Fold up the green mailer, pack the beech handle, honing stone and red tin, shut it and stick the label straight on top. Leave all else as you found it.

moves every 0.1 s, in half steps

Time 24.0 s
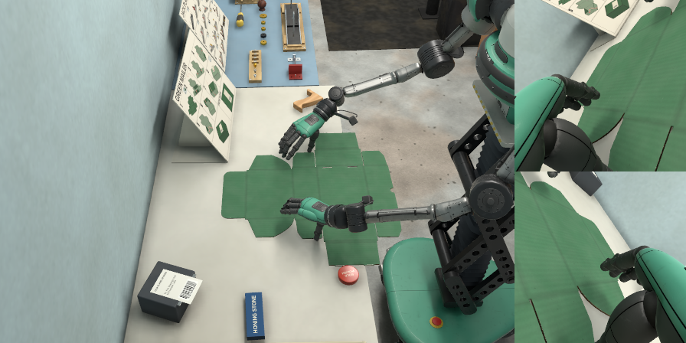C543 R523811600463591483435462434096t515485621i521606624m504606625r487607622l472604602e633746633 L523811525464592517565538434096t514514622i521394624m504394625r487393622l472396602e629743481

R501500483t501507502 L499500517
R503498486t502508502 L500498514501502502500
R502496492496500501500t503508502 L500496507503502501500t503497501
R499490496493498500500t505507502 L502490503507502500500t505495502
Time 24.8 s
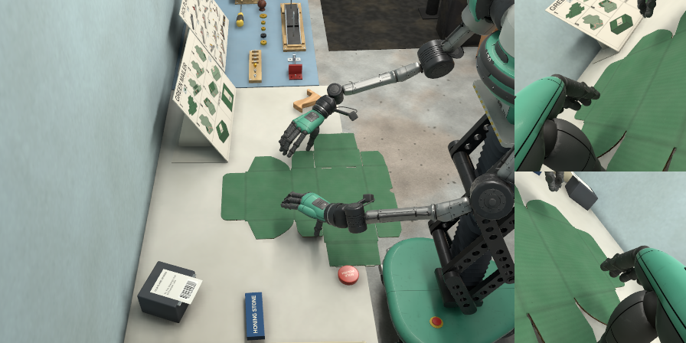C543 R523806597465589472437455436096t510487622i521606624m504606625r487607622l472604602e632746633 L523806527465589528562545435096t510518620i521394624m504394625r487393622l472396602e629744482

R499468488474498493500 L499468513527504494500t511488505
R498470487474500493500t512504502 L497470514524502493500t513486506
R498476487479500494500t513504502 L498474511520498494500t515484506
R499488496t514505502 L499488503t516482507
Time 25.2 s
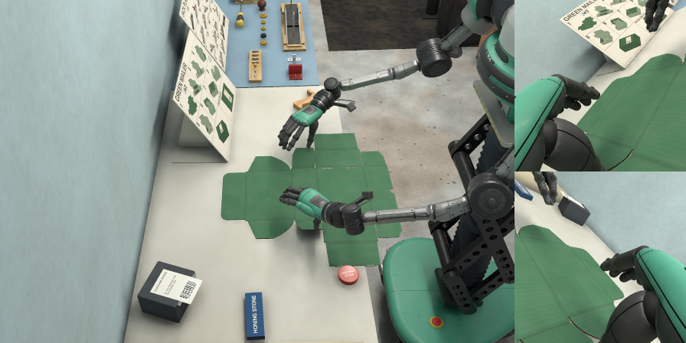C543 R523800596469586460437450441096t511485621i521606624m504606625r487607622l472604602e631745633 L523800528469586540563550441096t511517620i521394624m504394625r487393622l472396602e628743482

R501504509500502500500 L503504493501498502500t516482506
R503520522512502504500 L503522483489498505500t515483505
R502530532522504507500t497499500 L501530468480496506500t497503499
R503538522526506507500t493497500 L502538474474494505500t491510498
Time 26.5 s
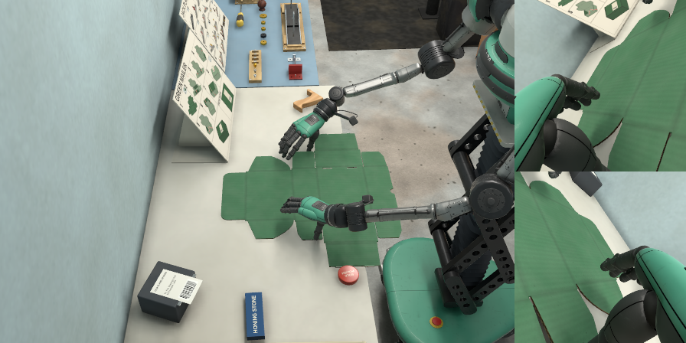C543 R523810599463591483435462434096t514487623i521606624m504606625r487607622l472604602e633746633 L523811525463591517564538433096t514513623i521394624m504394625r487393622l472396602e629744482

hold
R500500500 Lt502498501
hold
Rt502502501 Lt503498501
L500502500
hold
L501500502
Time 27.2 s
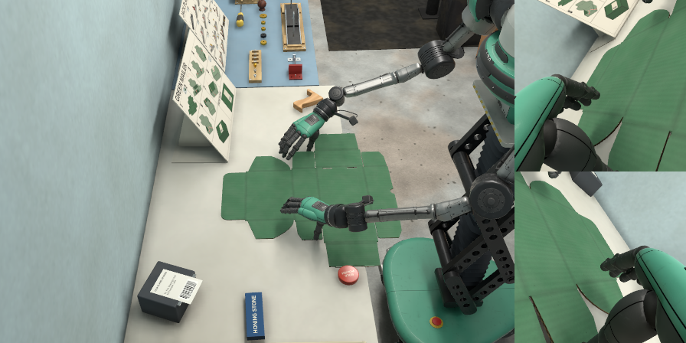C543 R523810599463591483435462434096t514487623i521606624m504606625r487607622l472604602e633746633 L523811525463591517564538433096t514513623i521394624m504394625r487393622l472396602e629744482

Rt502503501
R497494502 L497498495t503498501
R491484508t503503501 L492492484e494494492
R489474502 L491492479501498502500t503498501e495494489
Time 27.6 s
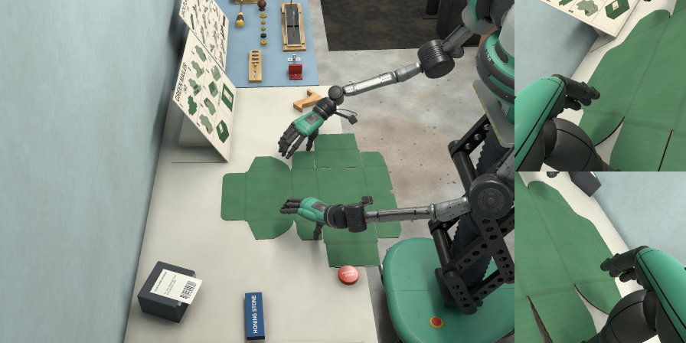C543 R522809600463591483435461434096t516489623i521606624m504606625r487607622l472604602e632746634 L522810523463591517564538433096t517511623i521394624m504394625r487393622l472396602e629743481

R493470483t500499500 L494498484t499500500
R499474455t498498499 L499500491
R502482431 L499500496t498501499
R502490410 L501502497
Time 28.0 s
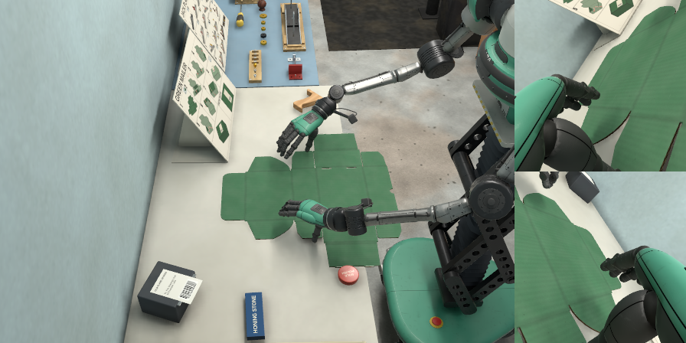C543 R522804592463591483435462434096t515489623i521606624m504606625r487607622l472604602e632747633 L521810521463591517564539434096t516511623i521394624m504394625r487393622l472396602e628743480

R500498395e487502458 L500504500t499501500
R499504390e479496461
R499508397e478496457 L499502503
R501514415
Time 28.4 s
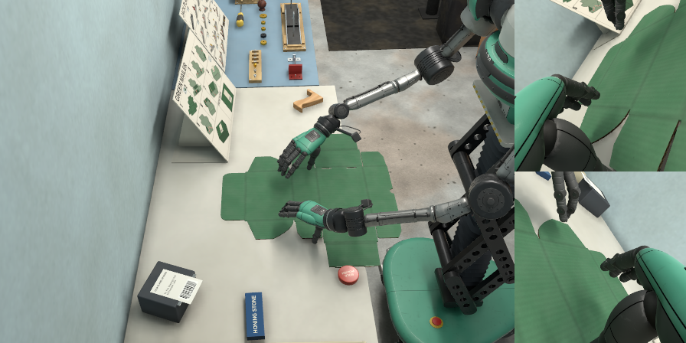C543 R521805570463591483435462434096t515488623i521606624m504606625r487607622l472604602e629746624 L521811521463591517564539434096t515512623i521394624m504394625r487393622l472396602e628743481

R501518437 L502502503
R502520460 L502502503
R500522478 L501502504
R502520492 L500502507
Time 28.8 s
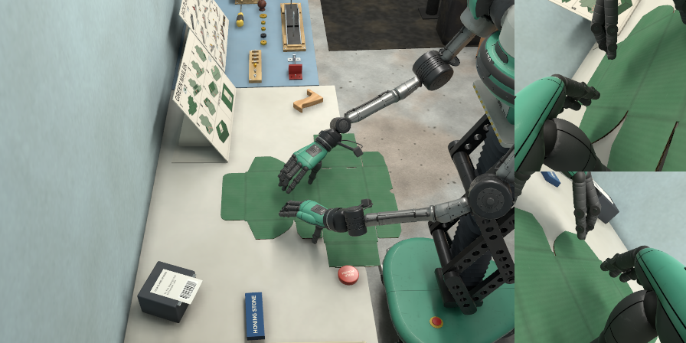C543 R521809559463591483435462434096t515488623i521606624m504606625r487607622l472604602e626745616 L522811522463591517564539434096t514512623i521394624m504394625r487393622l472396602e628743481

R500516500 L500502507t502500500
R500510500
L499502503
Lt503499501
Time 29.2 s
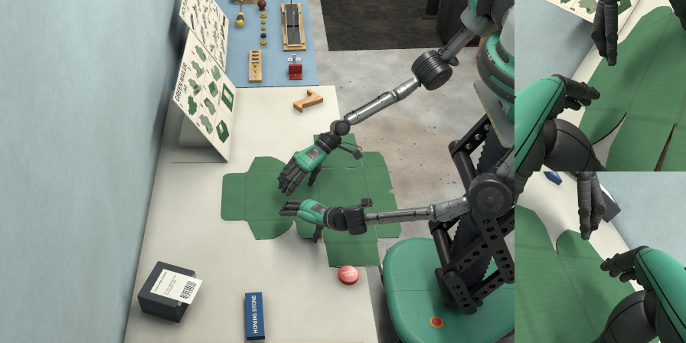C543 R521810559463592484435462434096t515487622i521606624m504606625r487607622l472604602e624745615 L522811523463591517564539434096t513513623i521394624m504394625r487393622l472396602e628743482

R502510503 Lt504499501
hold
Lt505499501
Rt499502501
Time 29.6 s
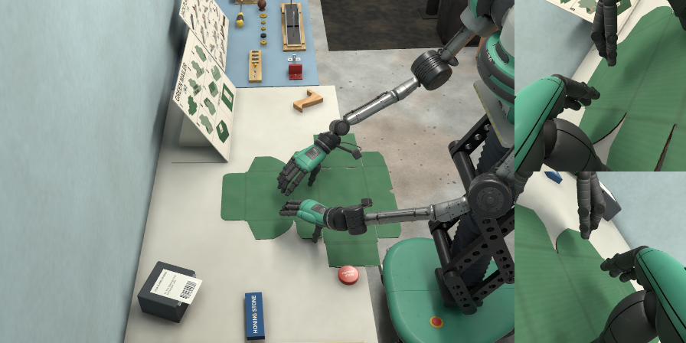C543 R521810559464592484434463434096t516487622i521606624m504606625r487607622l472604602e624744615 L522811523463591517564539434096t514513623i521394624m504394625r487393622l472396602e628743482

hold
Rt498503500
R505504504 Lt505498501
R506490508
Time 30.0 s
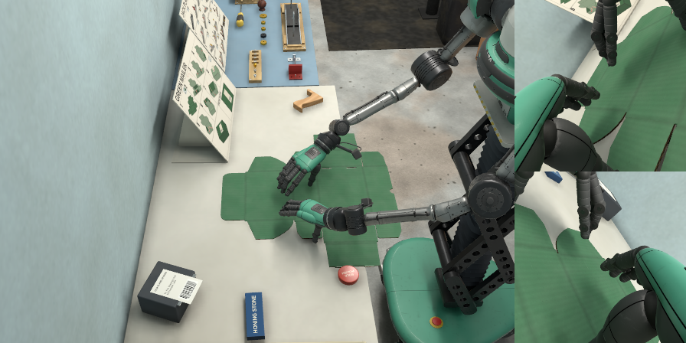C543 R521810559464592484434463434096t516487622i521606624m504606625r487607622l472604602e624745615 L522811523463591517564539434096t514513623i521394624m504394625r487393622l472396602e628743482

R502474518t498503500 L498502501
R498466537t500500501
R500476565t501498501 L500502500
R501484603498498501500 L500502500t504496501
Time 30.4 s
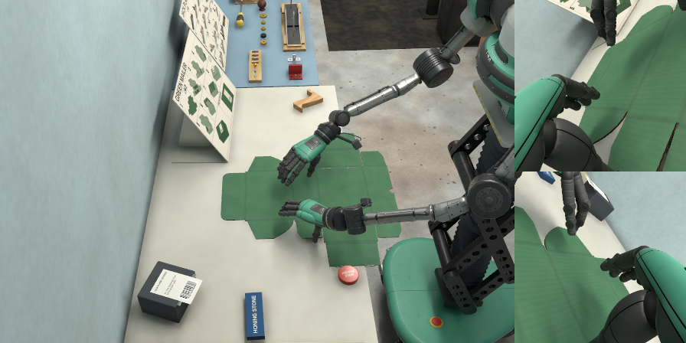C543 R521805567463591483435462434096t515489623i521606624m504606625r487607622l472604602e628746622 L521811522463591517564538434096t515514623i521394624m504394625r487393622l472396602e628743482

R500488630 L500502500
R499494633 L500502500
R497500615 Lt503496502
R498512588
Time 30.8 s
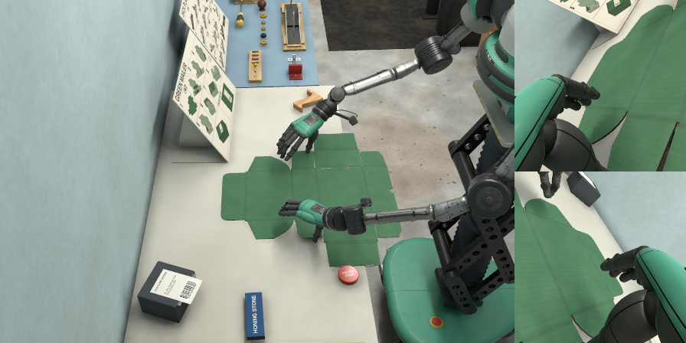C543 R521803594463591482436461434096t515488623i521606624m504606625r487607622l472604602e631744637 L522811522463592517564538434096t516513623i521394624m504394625r487393622l472396602e628743481

R498524562
R498530533 L500500500t502496501
R498530508
R499522496
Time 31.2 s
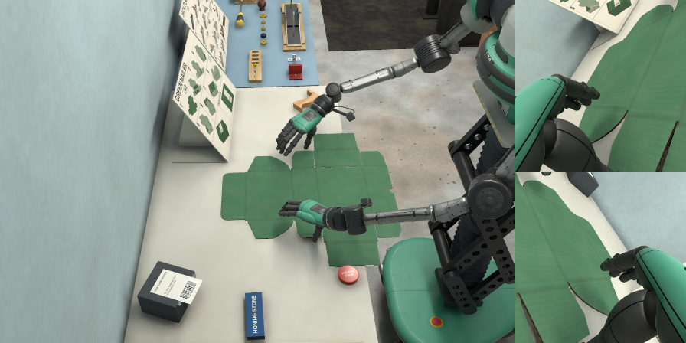C543 R521809602463591482436461434096t515488623i521606624m504606625r487607622l472604602e630744636 L522811522463592517564538434096t517512623i521394624m504394625r487393622l472396602e628743481

R499512491 Lt501497501
R499506488 L498500504
R501502483 L498500508
R501502480 L499498513t500497500
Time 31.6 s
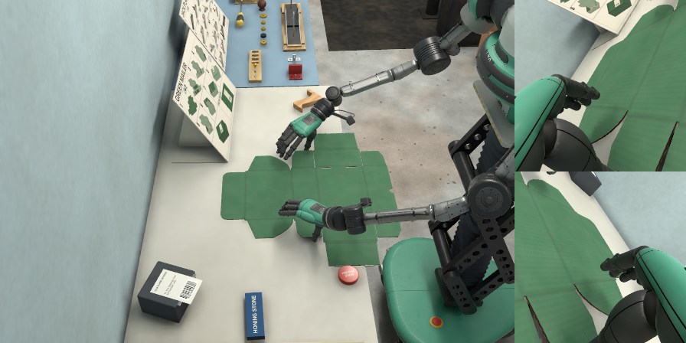C543 R521811600463591483436461434096t513487622i521606624m504606625r487607622l472604602e629744635 L521811523463591517564538434096t516512623i521394624m504394625r487393622l472396602e628743482

R500500481 L500498514
R501496483496500501500 L500494514504500499500
R500490486493498500500t506505502 L501488512507502500500t505495501
R503484486487496499500t508508504 L501482512513504501500t508496501
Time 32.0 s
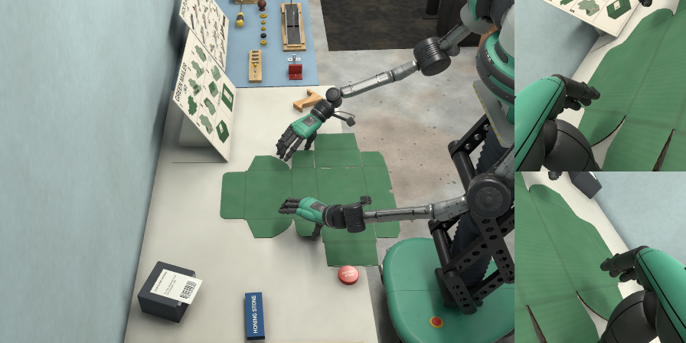C543 R521810598463591481436460434096t509481620i521606624m504606625r487607622l472604602e629744634 L522810524463591519564539434096t510511622i521394624m504394625r487393622l472396602e628743482

R502478489483496499500t510510505 L502476513517504501500t509496501
R501474487478496495500t512512505 L500470514522504497500t510496502
R499470484473498492500t514514506 L498468518526502492500t512496502
R492466477471508485500t513513505 L492468520529492486500t510497502
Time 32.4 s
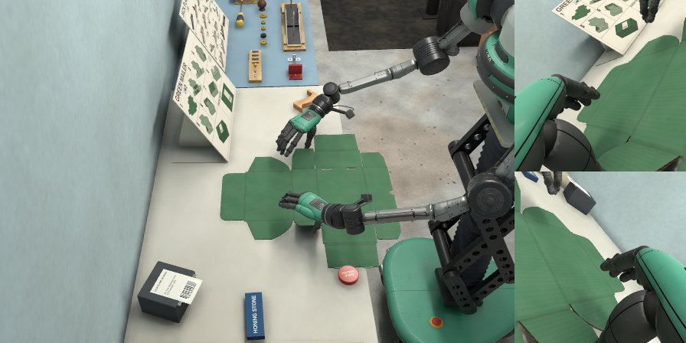C543 R521804596466588468437453438096t512484622i521606624m504606625r487607622l472604602e628744634 L522804527466589532563546438096t514511623i521394624m504394625r487393622l472396602e628743482

R489468469474518479500t512512504 L487468528527482480500
R486474464485526477500 L484474534518474476500t506497501
R487484463493530476500t503504501 L485482536505470475500t502498500
R488490460499530477500t499500500 L487490538500470478500
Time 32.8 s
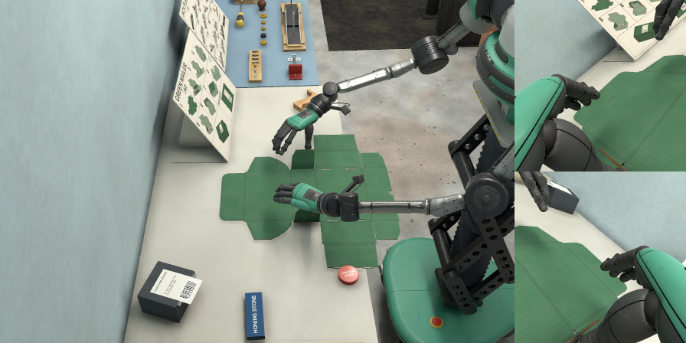C543 R519799589475589462421459455096t523495625i521606624m504606625r487607622l472604602e627743635 L519799533476589537580540455096t521509624i521394624m504394625r487393622l472396602e625741480

R490498459501530480500t498498500 L488498539501470483500e481488503
R491506461499528484500t497497499 L490506540503474483500t501499500
R493512461497522488500t497497499 L493512540504478488500t500499500
R497520463497514492500t498498499 L497520538502486492500
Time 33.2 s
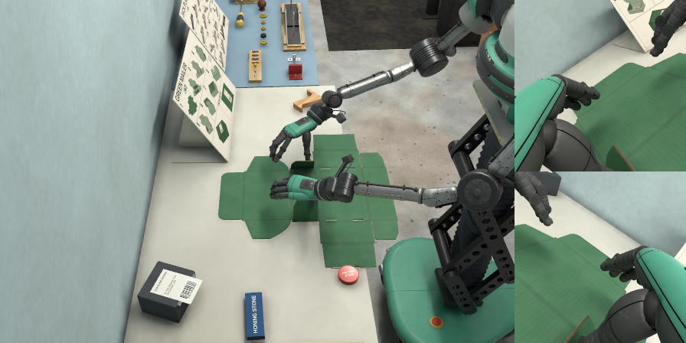C543 R517800581480592466409470471096t517491624i521606624m504606625r487607622l472604602e626743630 L517800541480592534591531471096t520509623i521394624m504394625r487393622l472396602e623741485

R498526465t499498499 L499526534502492496500t498499500
R499530469t500498499 L500530529t498499500
R500530474t502498500 L499532524t498499500
R502528482t503498500 L499526517
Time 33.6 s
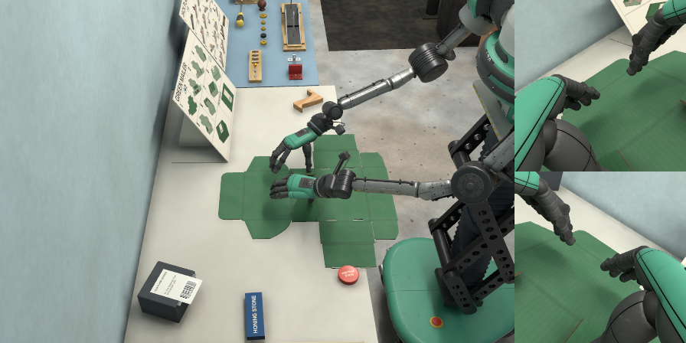C543 R517806574480592466408471474096t515489623i521606624m504606625r487607622l472604602e624743624 L517806548480592535592529475096t517508623i521394624m504394625r487393622l472396602e621741492

R501520490t501499500 L498520508t499499500
L501510502
R500492507497500499500 L502492492
R501460531496500501500t499500500 L501458468503500501500
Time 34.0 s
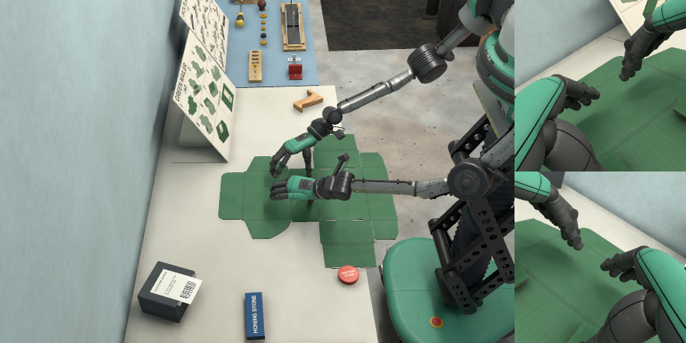C543 R517808573481592465408471474096t517487623i521606624m504606625r487607622l472604602e623743623 L517808548480592534592530475096t516507623i521394624m504394625r487393622l472396602e620741493

R503430551496500501500 L501430451504502499500
R501422557496500501500 L502424446504502499500t499500500
R502430549t499500500 L503430450t499503501
R500440543 L502438456t500504500
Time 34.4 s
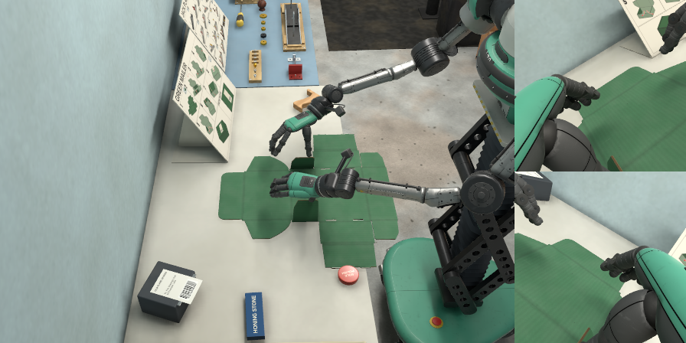C543 R517793584480591463408469475096t516488623i521606624m504606625r487607622l472604602e628744634 L517794538480591537592530475096t515508623i521394624m504394625r487393622l472396602e624740481

R498448537 L500448464
R500470522 L498470479t500502500
R500490507
L500498500
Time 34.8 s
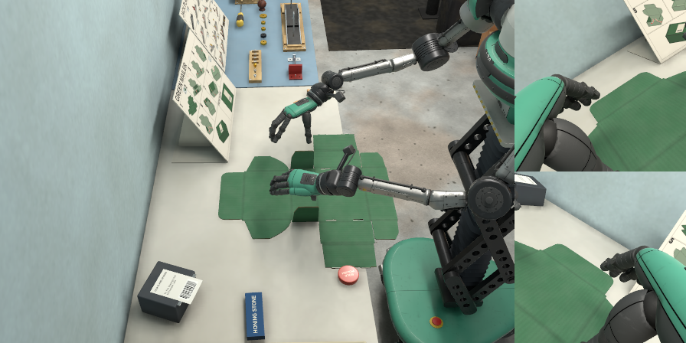C543 R517787589480591463408470475096t515488623i521606624m504606625r487607622l472604602e629743638 L517787533481591537592530475096t515512623i521394624m504394625r487393622l472396602e625739476

hold
hold
R532498501500496500500 L529500507483532511500
R562498500499494503500 L557500513466562520500
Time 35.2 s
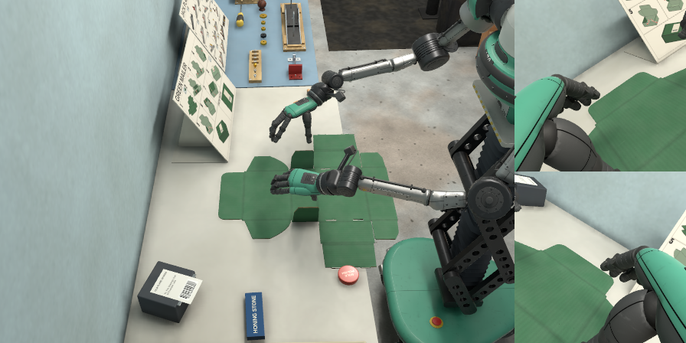C543 R519786589481591462408470474096t515488623i521606624m504606625r487607622l472604602e630743639 L519787534481592535589531465096t515512623i521394624m504394625r487393622l472396602e625738474

R578500499498492504500 L568500512459574525500
R580500497494492506500 L568502515459574525500
R579502500493490507500 L560502515462570523500
R579502500491488508500 L557506513464564519500
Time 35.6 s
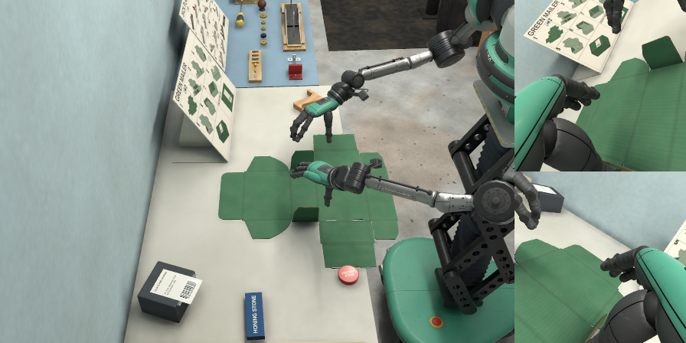C543 R536786589479589459412465470096t515488623i521606624m504606625r487607622l472604602e645745647 L533787536477596517552527419096t515512623i521394624m504394625r487393622l472396602e625732465

R579502500491486511500 L551508512468558517500
R584502500489486512500 L545510511472552516500
R585502499487486513500 L540510510476544514500
R585504499486484514500 L533512507481536510500
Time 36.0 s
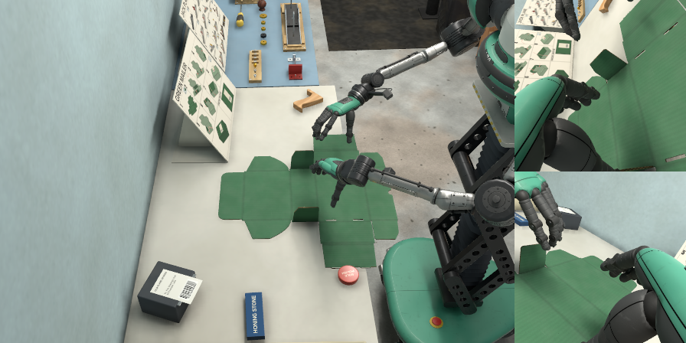C543 R553786588475583450419454464096t515488623i521606624m504606625r487607622l472604602e658741658 L542789537470595507514511402096t515512623i521394624m504394625r487393622l472396602e625730463

R584504500486484514500 L527512504484528508500
R582502501485484517500 L519516504489520505500
R587504497483484518500 L511520502495512503500
R593510491481482522500 L507528500498504501500
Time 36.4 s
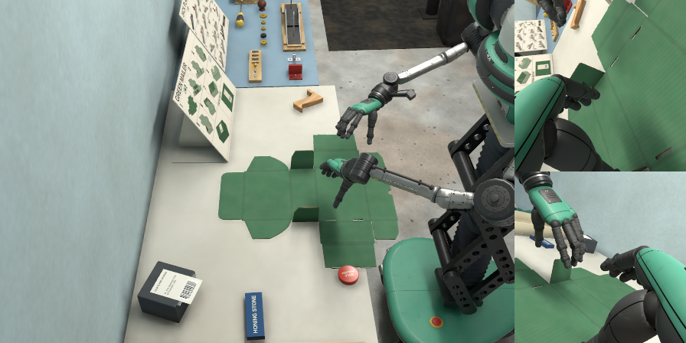C543 R571787588472574439429441461096t515488623i521606624m504606625r487607622l472604602e676743654 L546793538466594504498503400096t515512623i521394624m504394625r487393622l472396602e625730463

R603530470479480530500 L503550498
R607546451477478537500 L500570500
R592556444475478538500 L498578501
R569558449475482535500 L500574500
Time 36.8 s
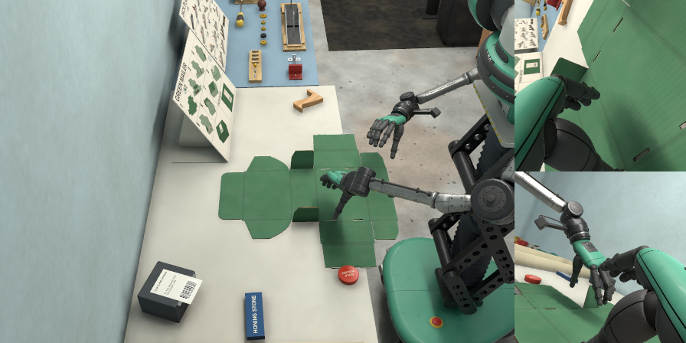C543 R592794578466555424453420463096t515488623i521606624m504606625r487607622l472604602e689748634 L547806538466594504498503400096t515512623i521394624m504394625r487393622l472396602e625734468

R539556465478488529500 L500562500498500501500
R517554479481494522500 L500548500
R505548489485498517500 L500536500
R502540492487500513500 L500528500
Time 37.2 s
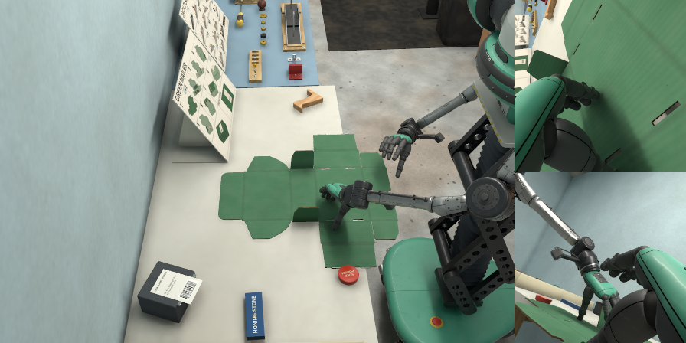C543 R597804573461537416470408473096t515488623i521606624m504606625r487607622l472604602e679753624 L547816538466594503498503400096t515513622i521394624m504394625r487393622l472396602e625737474

R495528489489500509500 L501524497
R481516486493500507500
R460508483 L498524497
R449504481498498501500 Lt503497501i502500500
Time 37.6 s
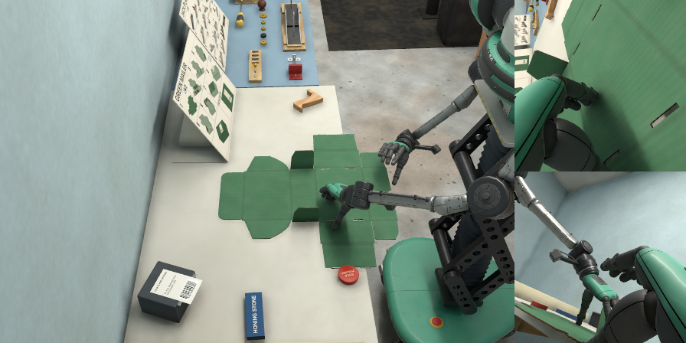C543 R594808570458529414476405479096t515488623i521606624m504606625r487607622l472604602e669755620 L547817538465594504498503400096t513514622i519394624m504394625r487393622l472396602e625738474

R463502488 Lt504497501i503500500
R483502497 Lt504496501
Lt504496502
R494500499 Lt504496502i504502501
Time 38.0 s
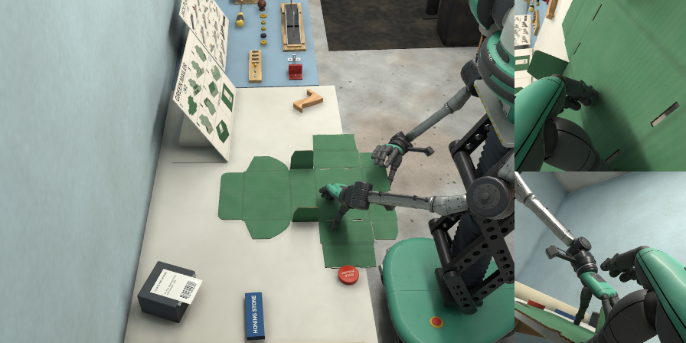C543 R590808569459529414477405479096t517486623i521606624m504606625r487607622l472604602e664755619 L547817538465594504498503400096t513514622i520393623m504394625r487393622l472396602e625738474

Rt497502501
R492494498 Lt505494502
R489480498502500499500e522498512 L501526497i504502501
R486468497504502495500e537496516 L501528497498502497500t505493502
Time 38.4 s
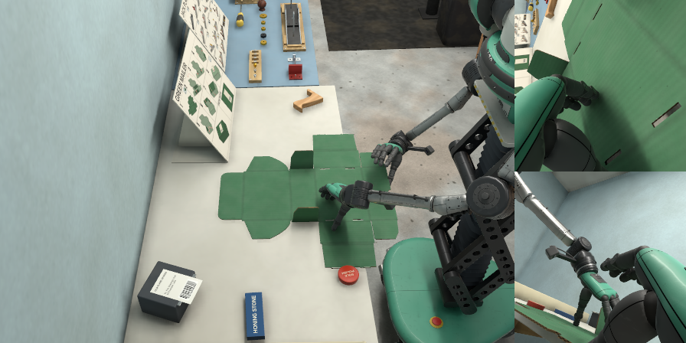C543 R590807568459530414476405479096t517486622i521606624m504606625r487607622l472604602e666755620 L547816539465594503499503400096t514515622i520393624m504394625r487393622l472396602e625738474

R481458496507502493500t496504501 Lt505492502
R470454494511502488500t495505501 L502530496
R456450491518502476500e539490537 Lt505491503i504503501
R442450488524506467500t495507502e526490550 Lt505491503
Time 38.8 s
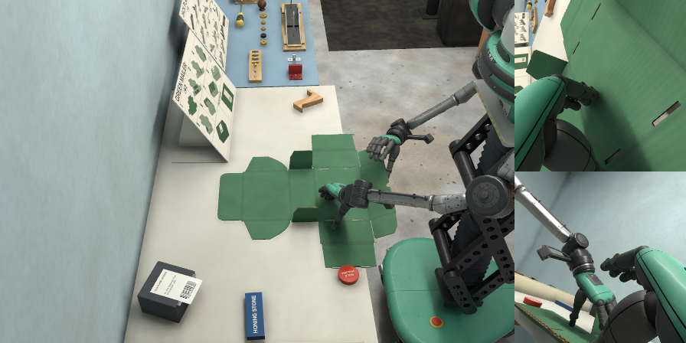C543 R585798568462542418465411471096t517484622i521606624m504606625r487607622l472604602e675753625 L546816538465594502499502400096t515515622i520393624m504394625r487393622l472396602e625737475

R429458487525510462500t495508502e499490553 Lt505490503
R420472488524512460500t495508502e467492555
R412484491520512461500t496509502e435490562 Li505505502
R412496494516512463500 Lt505489504
